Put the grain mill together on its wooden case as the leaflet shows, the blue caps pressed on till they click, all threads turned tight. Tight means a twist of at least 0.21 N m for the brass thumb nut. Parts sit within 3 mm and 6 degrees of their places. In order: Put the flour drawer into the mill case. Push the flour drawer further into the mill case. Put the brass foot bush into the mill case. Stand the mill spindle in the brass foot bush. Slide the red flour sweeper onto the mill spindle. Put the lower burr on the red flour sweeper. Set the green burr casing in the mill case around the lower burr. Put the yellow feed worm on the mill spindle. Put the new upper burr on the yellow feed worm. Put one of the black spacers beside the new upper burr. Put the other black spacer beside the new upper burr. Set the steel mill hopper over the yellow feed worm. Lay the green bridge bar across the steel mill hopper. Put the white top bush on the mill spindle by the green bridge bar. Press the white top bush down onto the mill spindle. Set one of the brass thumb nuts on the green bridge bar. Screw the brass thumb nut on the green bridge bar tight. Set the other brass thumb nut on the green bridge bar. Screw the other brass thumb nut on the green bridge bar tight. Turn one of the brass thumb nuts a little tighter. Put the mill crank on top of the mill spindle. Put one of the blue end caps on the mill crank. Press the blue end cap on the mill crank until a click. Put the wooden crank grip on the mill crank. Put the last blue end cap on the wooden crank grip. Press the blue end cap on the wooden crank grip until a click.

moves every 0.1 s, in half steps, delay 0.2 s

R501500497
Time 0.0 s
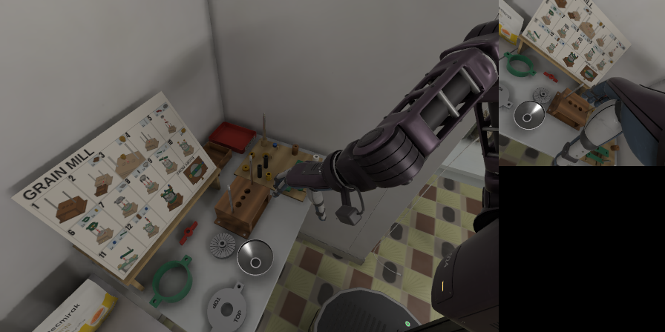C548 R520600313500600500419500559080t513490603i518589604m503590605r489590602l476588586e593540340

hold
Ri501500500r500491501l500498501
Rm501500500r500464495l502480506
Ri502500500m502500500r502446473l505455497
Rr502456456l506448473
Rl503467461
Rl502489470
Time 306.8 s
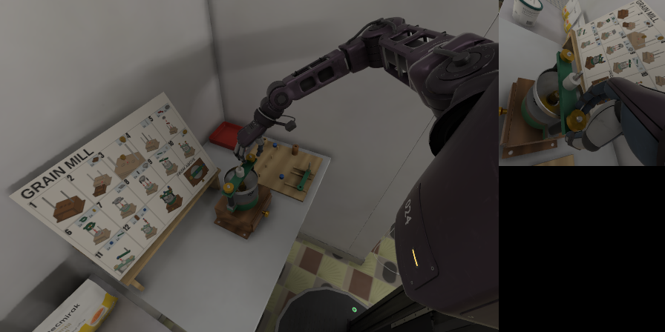C548 R496631377501600501412501452035t512515604i520563605m505564605r492534556l482532550e574558393

R497498496497400501500e429526488
R497498496499406502500
R499498497500438500500
R502500496501472498500
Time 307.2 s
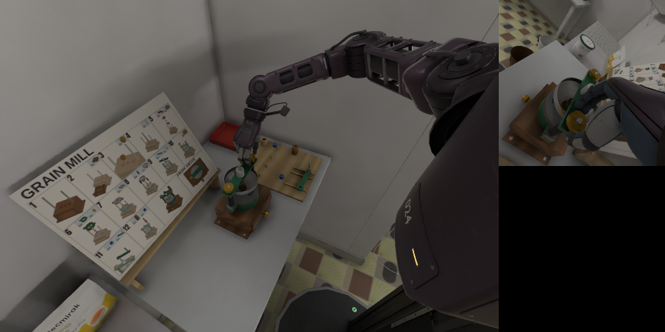C548 R496631377500600500458500409035t512515604i520563605m505563605r492534556l482532550e564564391

hold
hold
hold
R503502499t500504500i500496500m500495500
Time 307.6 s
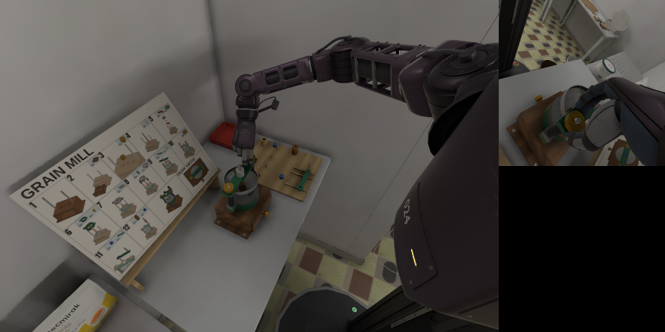C548 R495631376500600500484500401035t512515604i520563605m505563605r492534556l482532550e557566390

R503504499
Ri500496500m500495500
Rt500503500i500496500m500495500
R501500498t500503500i500496500m500495500
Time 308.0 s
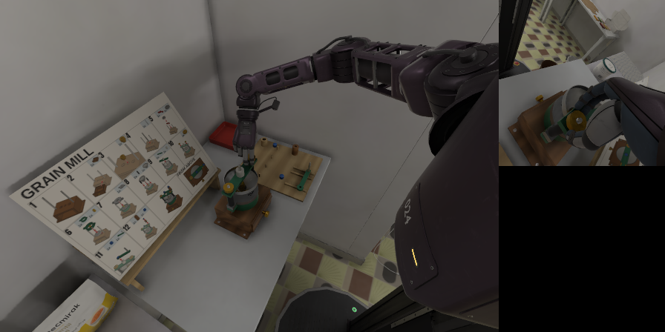C548 R496632377500600500484500401029t512518604i520560605m505560605r492534556l482532550e557566390

Ri500496500m500497500
Rt500498500i500496500m500500499
Ri500496500
Rt501509498i499497499m500495498
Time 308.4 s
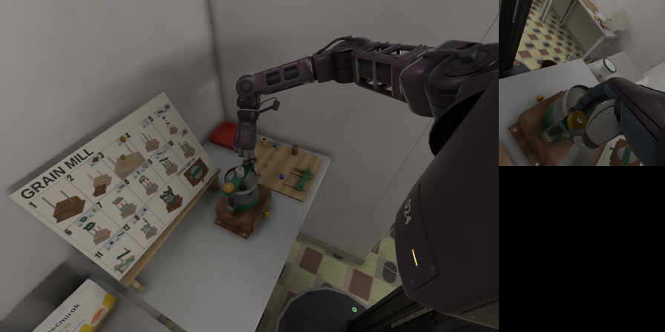C548 R496632377500600500484500401024t512519604i520556605m505557606r492534556l482532550e557566390

R500498500502502501500t503527492i498489496m499486495r500500498l500501498
R500498500502512501500t504536485i497484493m499481492l501500498
R501498498500526500500t503531487i498484494m499483493r500500497l501500498
R499498497500540500500t504534484i498482493m499481491l501500498
R498498499500548500500t506537481i497481492m499478489r500500498
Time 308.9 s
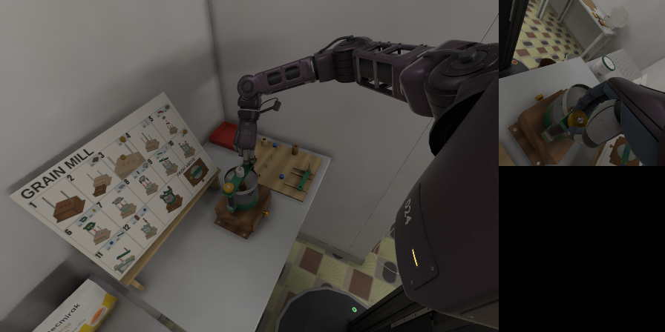C548 R496632377500600500479500402020t512523604i520554605m505556605r492534554l482533548e558566390

R498498499500552500500t508540477i496480491m499476487r500500498l500500498
R497498501499552502500r500500498l500500498
R496498500501540503500t513540477m498475487r500500498
R496498500502528501500i495483492m496474486r500500498l500501498
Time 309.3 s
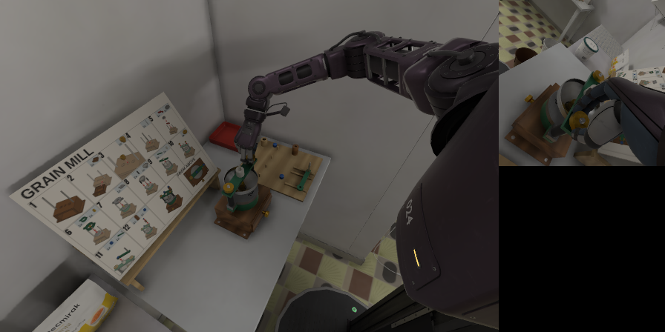C548 R497632377501600500454500411019t507523603i520552604m506557605r492534552l483533546e565564391

R495498502500520500500
R495498502500518500500t518540477r500501498
R493498505502520501500
R496502500500494500500t522541476i500483492l500501499
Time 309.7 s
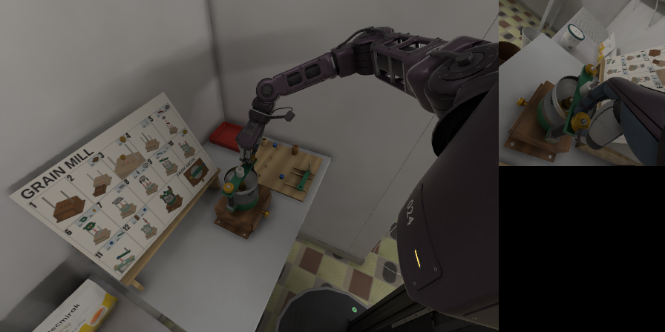C548 R497632376501600500437500423018t502524603i518551604m507557605r492534550l482534544e569562392

R495502502500488500500
Rt523541475r500501499
R498500499
Rm497473486
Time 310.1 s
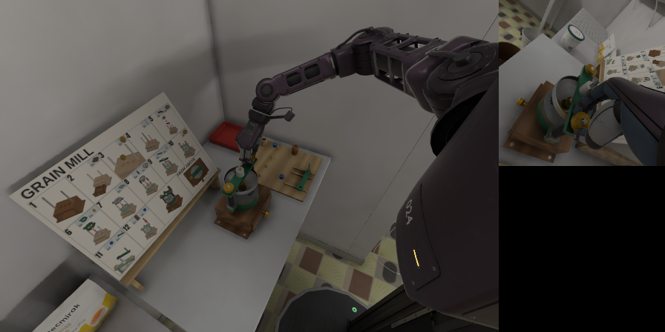C548 R497632376500600499437500422018t504523603i519550604m507557605r492534548l482535543e569562392

R496500500500508500500
R492500502500516500500
R491500504500524500500
R491500504500524500500
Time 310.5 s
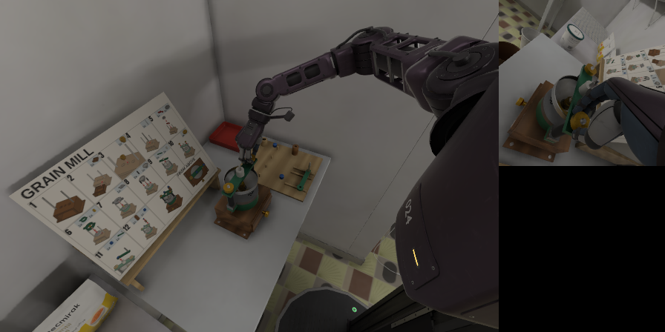C548 R497632376500600499436500423018t506523603i520550604m506557605r492535548l482535543e570562392

R491500504500522500500
R493502505500516500500
R494502503502512501500t517542474r499501499
R494502503502510501500
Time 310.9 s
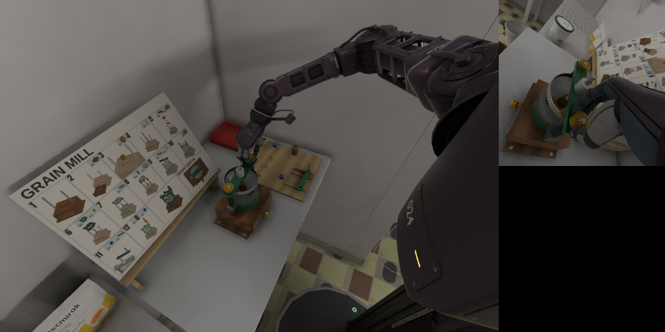C548 R496632376501600499426500433019t509523604i520552604m505557605r492535548l482535543e571561392

R497502501500500500500
hold
hold
hold
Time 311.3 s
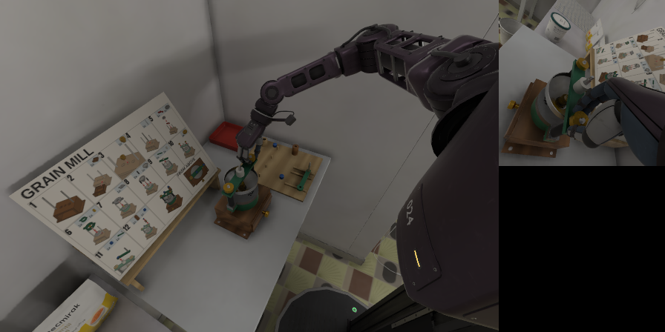C548 R496632376500600499425500434019t513523604i520552604m505556605r491536547l482535543e572561392

hold
Rt511536481i498485494m499479489
Rt505515496i499494498m500491497
R498502499t500499500i500501500m499501500
Rt499497500i499503500m496503500
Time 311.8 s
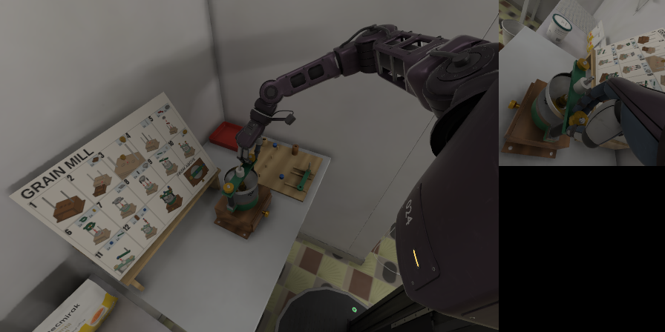C548 R496632376500600499425499433019t515522604i521552604m508556605r491536547l482535543e571561392

R498500499t500496499i499505500m499504500
R498496499t500491500i500511501m499509500r500500501l500498502
R505480496t500494500i499512500r500498505l500498505
R516462495500504500500t499497500i500507500m500502500r500499504
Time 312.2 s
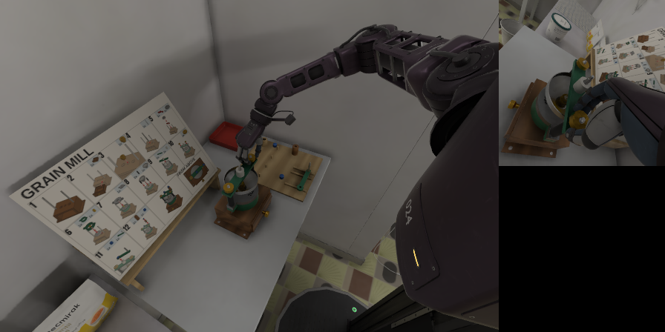C548 R496632376500600499425500434026t513519604i520556604m505560605r491536547l482535543e571561392

R539456496501520498500t499501500i500501500r501497504l501500502
R559462500502536496500r501498503l501500501
R581482506505550496500i500498500l501500501
R594500511506558497500i500499500
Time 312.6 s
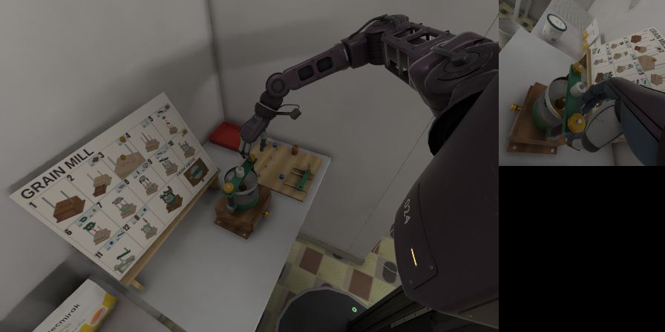C548 R501626376501600499420501441038t513514604i520565605m505564605r492533552l482533547e576556393

R594524513507556495500r500501501l500500501
R584542514506552494500l500500502
R575558516504548493500
R568568517503548495500r499500501
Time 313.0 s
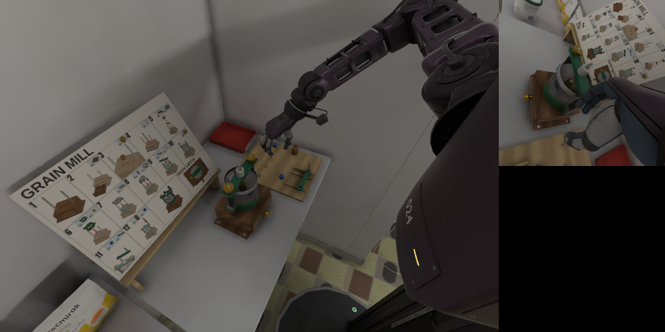C548 R516626379504600503405504469036t512515604i520564605m505564605r492533554l482533548e591544392

R561574518502546496500
R556586519502550496500r500500501
R551598519499552497500
R544608520496554498500
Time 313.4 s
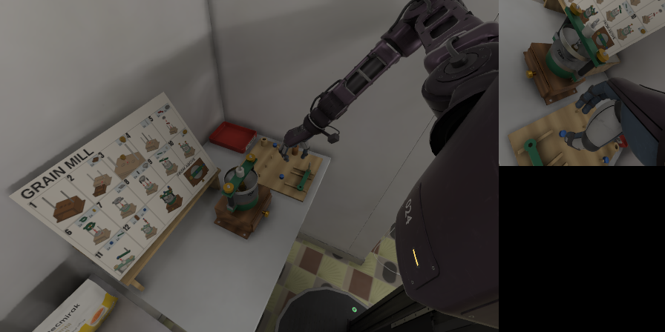C548 R532641383509600502400508505036t512515604i520564605m505564605r491533555l482533550e594544391

R540616519496554500500
R532612517496546500500e438574500
R520592509497530501500e447564496
R507560504500516500500
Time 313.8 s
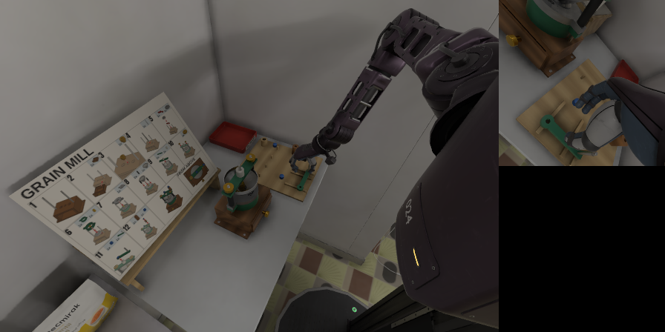C548 R541663387510599496409510539036t512515604i520564605m505564605r492533555l482533550e587554392

R503528499
hold
hold
hold
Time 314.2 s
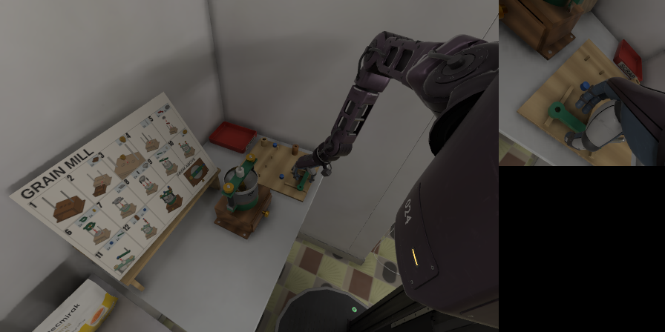C548 R543673388509599495413511548036t512515604i520564605m505564605r492533555l482533550e579564391

hold
hold
hold
R497498501
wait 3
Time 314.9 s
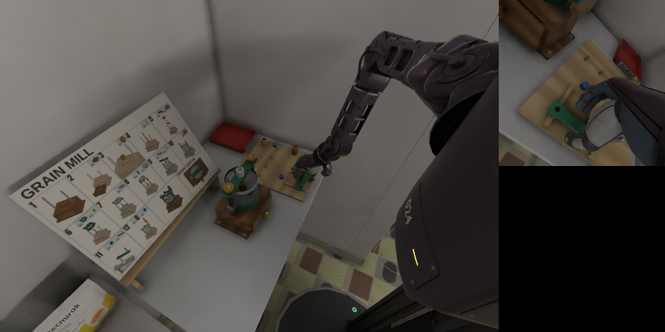C548 R543673388509599495413511548036t512515604i520564605m505564605r492533555l482533550e579564391

R496510498
R495518497500498500500
R496522498
R498516499
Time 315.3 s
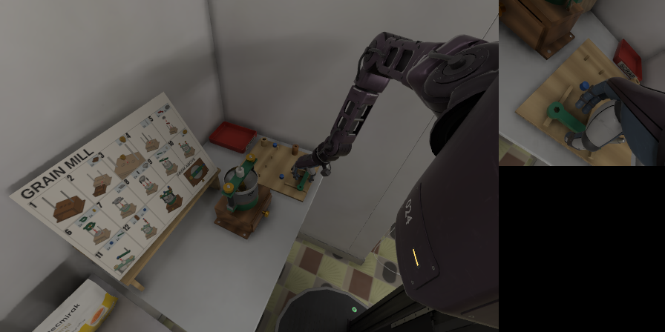C548 R543674389509599495413511548036t512515604i520564605m505564605r492533555l482533550e579564391

R498510499
hold
R499500497
hold
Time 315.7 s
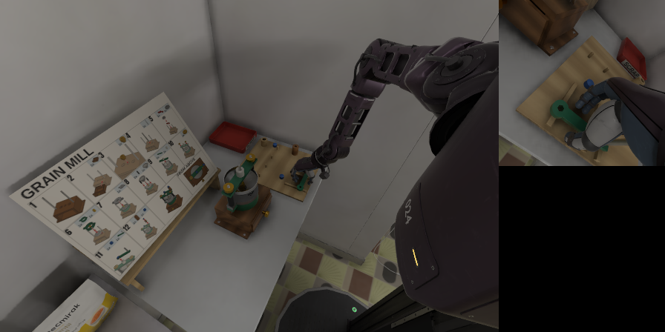C548 R542677389509599495413511548036t512515604i520564605m505564605r492533555l482533550e577568390

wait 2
Rt500504500i500496500m500495500
hold
Rt500504500i500496500m500495500
Rt500504500i500496500m500495500
Ri500496500m500495500
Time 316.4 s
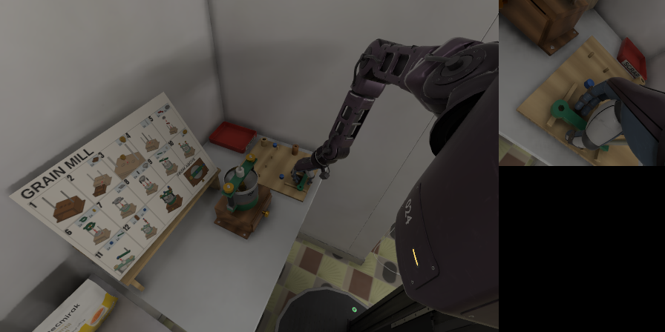C548 R542677388509599495413511548030t513518604i520560605m505560605r492533555l482533550e577568390

Rt500503500i500496500m500495500
Rt500503500i500496500m500495500
Rt500504500i500496500m500495500
Rt500504500i500496500m500495500
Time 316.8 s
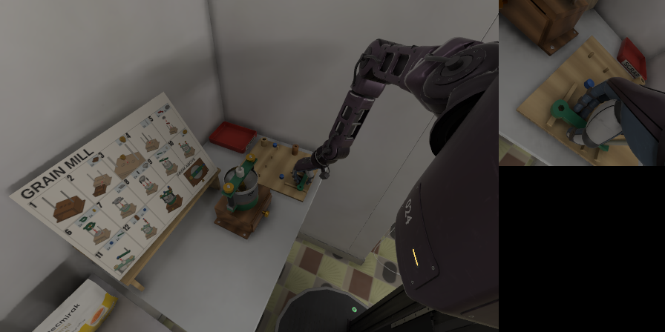C548 R542677388509599495413511548021t513521604i520556605m505554605r492533555l482533550e577568390

Rt500504500i500496500m500495500
Rt500499500i500496500m500500499
Ri500496500m500500499
Ri500495500
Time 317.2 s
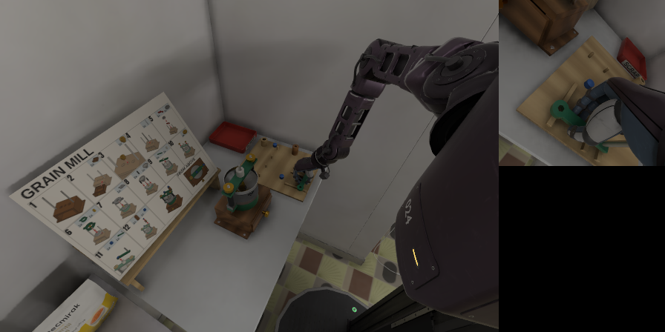C548 R542677388509599495413511548014t513524605i520551605m505550606r492533555l482533550e577568390

Rt500505499i499499500m500498500
Rt501513497i499497498m500495498r500501498l500500499
Rt502520494i498495497m499492497r500500497l500500498
R499496497t502519494i499493497m499492496l501500498
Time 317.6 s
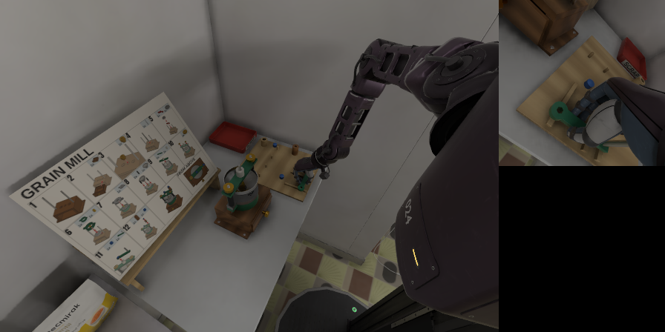C548 R542677388509599495413511548014t512523604i520549606m505549605r492533555l482533550e577568390

R496478498i499492497m499491496r500500498l501500498
R490456497t501516495i499491497r500500498l501501498
R474426493500504500500r500500498l500500498
R459400487501506498500r500500498l500500498
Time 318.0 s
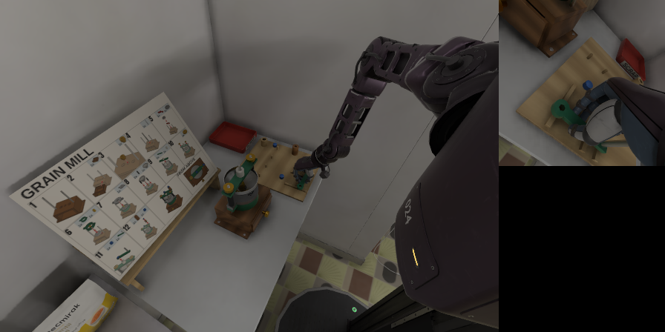C548 R542676388509599495413511548011t513526604i520550605m505549605r492534552l483533548e577567390

R444380481501508498500
R438374480500508500500i498492497r500500498l500500498
R433372477498506499500
R433374477498504499500
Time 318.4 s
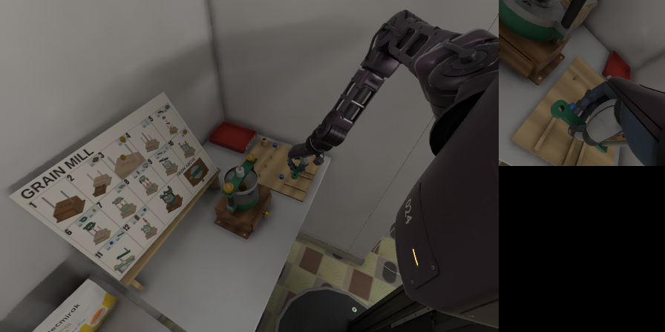C548 R534655386510599495415511552011t513525604i520549605m505549605r492534550l482533545e584555392

R426376473496502498500r499501499l500501499
R421382470
R411392467497498501500
R402402462496496503500
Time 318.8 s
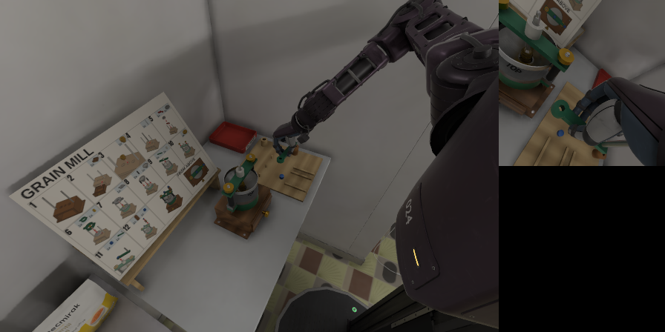C548 R520630382510599493417512554011t513525604i519549605m505549605r492534548l482534544e589548392

R394434453499496502500r500501499l500501499e406506513
R390464447502498501500
R416504458504502500500
R449530472
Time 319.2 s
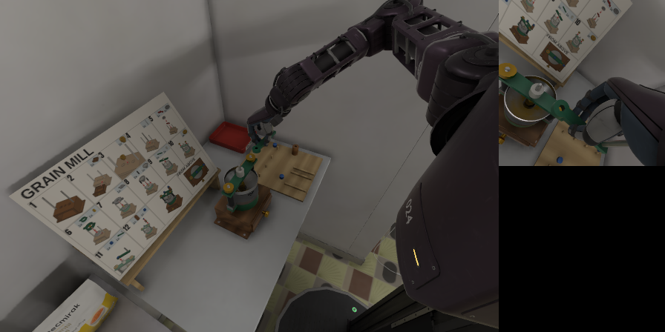C548 R501614374509599492415512552011t513525604i519549605m505549605r491535548l482534543e579548394

R484528487502502501500
R498512495
hold
R501500498502500501500
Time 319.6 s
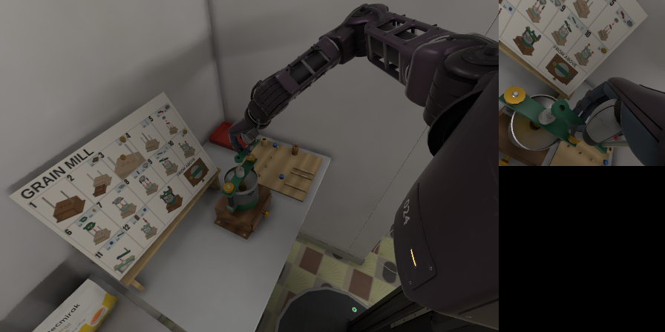C548 R492617369509599494416511553011t513525604i519549605m505549605r492535547l482535543e563551393

hold
hold
hold
hold
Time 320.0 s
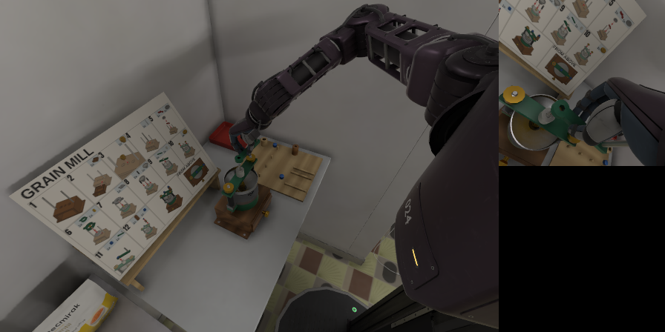C548 R492618369509599494416510553011t513525604i519549605m505549605r492535547l482535543e563551393

hold
R502498496
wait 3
R500500496504498500500
R498502495506496501500
R498508495508494502500
R498514495
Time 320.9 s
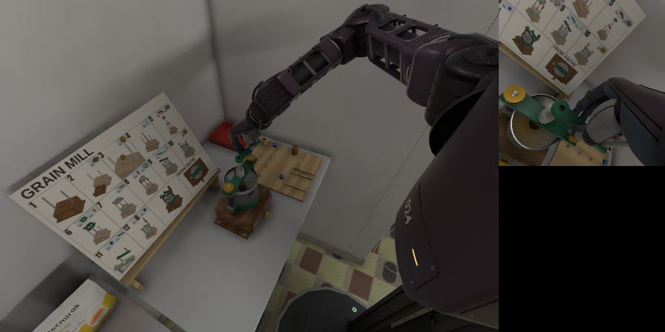C548 R492618369509599495416510553011t513525604i519549605m505549605r492535547l482535543e563551393

R500520496504498500500
R499522497t500516495r500501500
R501520498
R501518498
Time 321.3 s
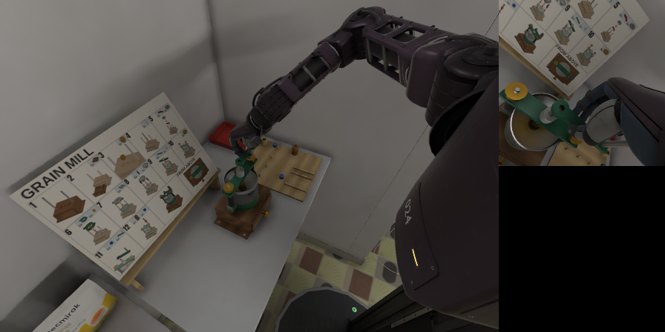C548 R492620369508600499414507551011t513525604i519549605m505549605r492535547l482535543e562553393

R501514498
R499512497
R499510497
R499512497499498502500
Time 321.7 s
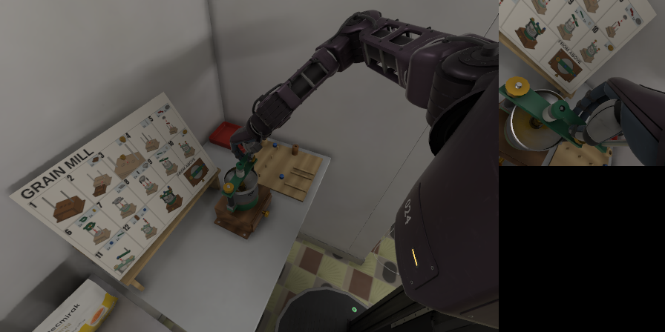C548 R492624369508600500414507551011t512525604i519549605m505549605r492536547l482535543e561554393

R501510498496494503500
R500506500495492504500
R500500500494492503500
R500500500495492504500
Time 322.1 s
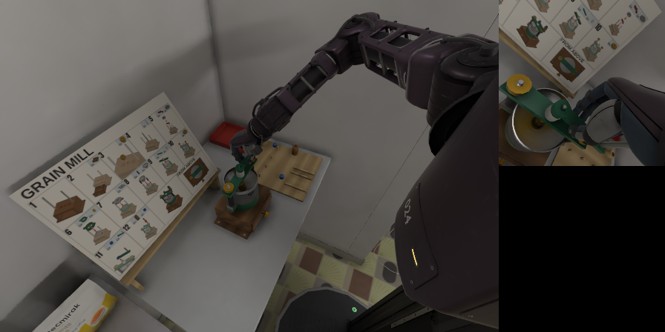C548 R491626369507600499414507550011t512525604i519549605m505549605r492536547l482535543e561555393

R500500500496494503500
hold
hold
hold
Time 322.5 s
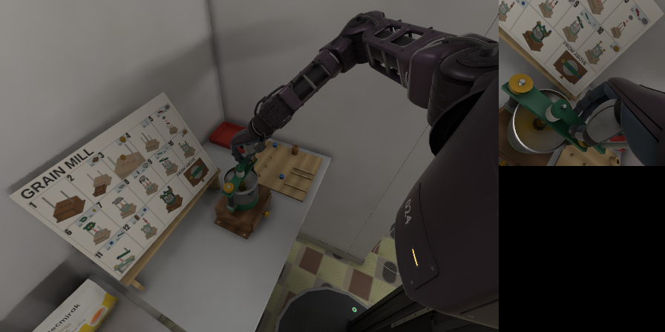C548 R491627369505600496411506545011t512525604i519549605m505549605r492536547l482535543e564555393

R500498496506500497500
R500496496512500495500
R500496496515500494500
R500496496515500494500
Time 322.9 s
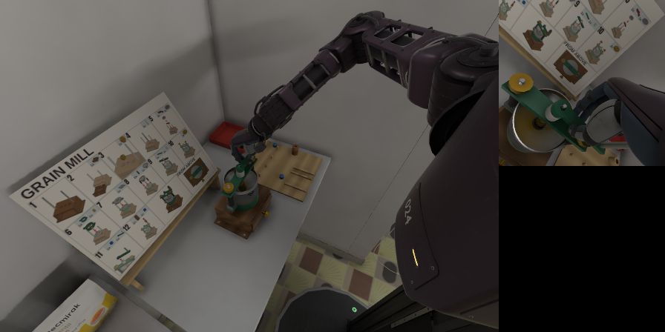C548 R491627369505600497411506545011t512525604i519549605m505549605r492536547l482535543e563555393

R500498496512500495500
R500500496507500495500
R500502496504500497500
R499502497
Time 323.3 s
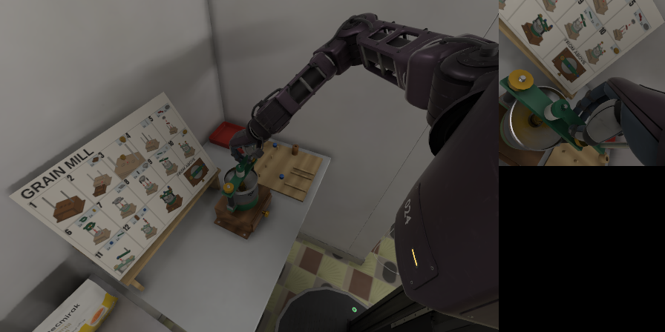C548 R491626369509599506411505545011t512525604i519549605m505549605r492536547l482535543e560555392

R501502498499500502500m500491495
R503502499495500504500
R503502499493500505500
R503500499492500502500
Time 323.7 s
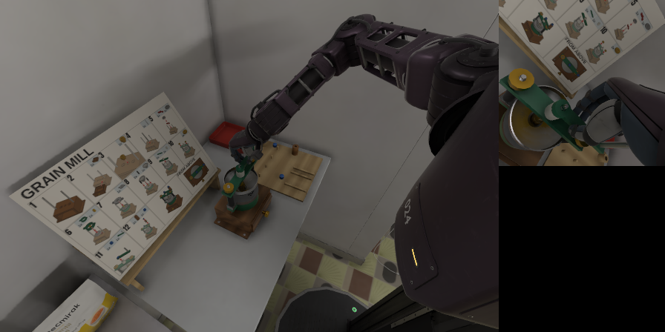C548 R491627369510599507411506546011t512525604i519549605m505549605r492536547l482535543e559556392

R501500498495500502500
hold
hold
hold
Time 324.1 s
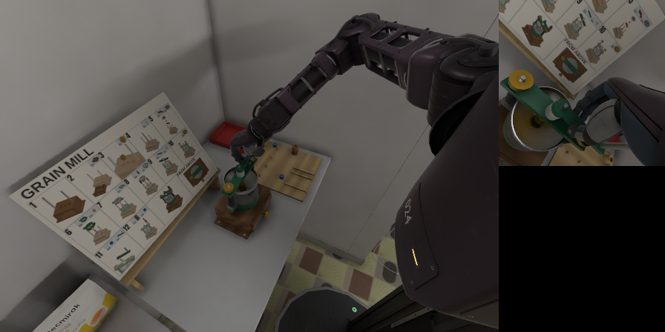C548 R491627369507600502411506545011t512525604i519549605m505548605r492536547l482535543e561555393

Rt500508498i500496499m500495498
R501502498t499500500i500499500m500499500
Rt500498500i500502500m500502500
R501500498t500496500i500504500m500504500
R499498497t500492500i500510500m500512500r500500501l500500501
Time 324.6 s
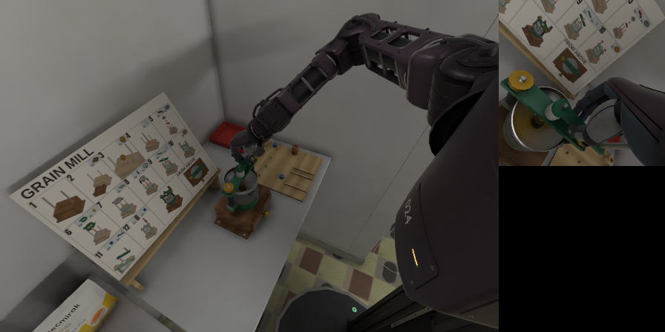C548 R491627369507600502411506545012t512524604i520550605m505549605r492536547l482535543e561556393

R501492498i500510500r500499504l501498502
R504478500t500497500i500507500m500507500r500499503l500498504
R511460508t500501500r500499505l500499503
R521436525502500501500r500500503l500500502
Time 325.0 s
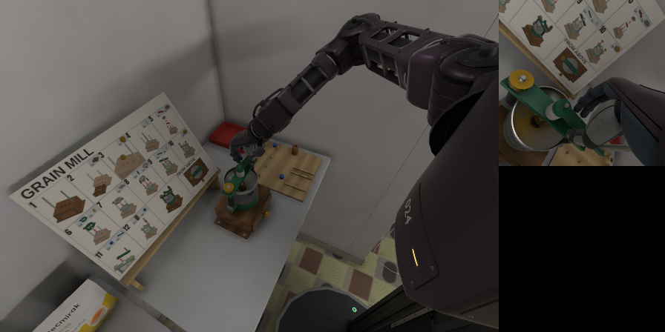C548 R491627369507600502411506545028t512517605i520558605m505558605r492536548l482534544e562555393

R531422542504500502500r500500503l500501503
R547432569503502504500
R561460588500504504500r500500502l500500501
R572512585495504504500l500500501
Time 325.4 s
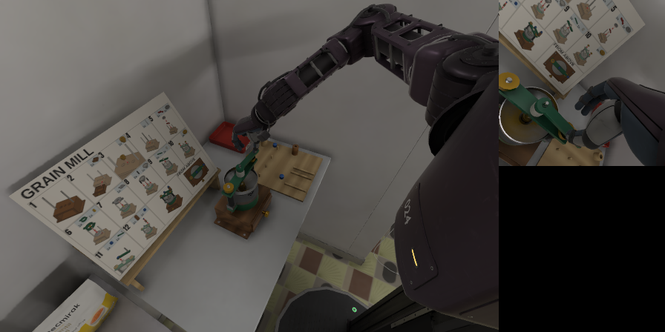C548 R495616374507600503411504545030t512518605i520561605m505560605r492535553l482533547e570551394

R578560570494504503500r500499501
R573596549495504502500
R564610533496504503500l501499501
R555622521498502504500
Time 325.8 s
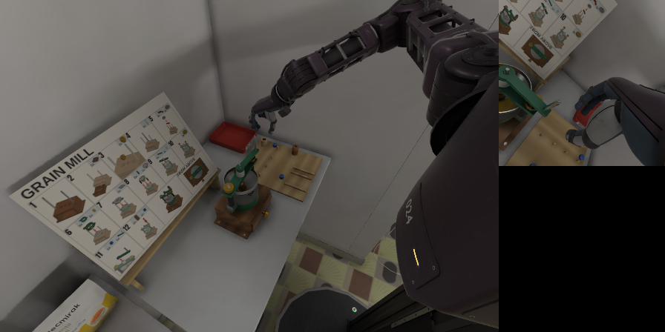C548 R506614388504600501412503547030t512518605i520561605m505560605r492535555l482534549e588546392

R547626514501500503500
R536628509
R529630505504498502500e435552506
R520630502
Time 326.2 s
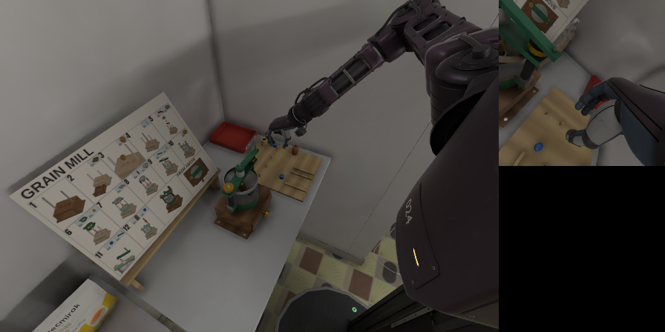C548 R520639396502600499413502549030t512518605i520561605m505560605r492534555l482533550e588549392

R509618500
R505598496
R502568496
R499534497
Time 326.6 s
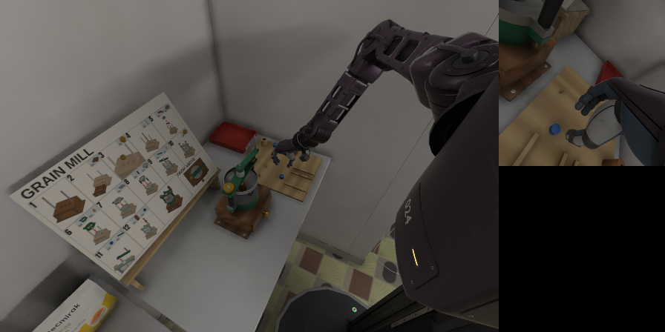C548 R524662397501600500412501548030t512518605i520561605m505560605r492534555l482533550e575561392

hold
R498500499499500502500
hold
R501498498500500500500
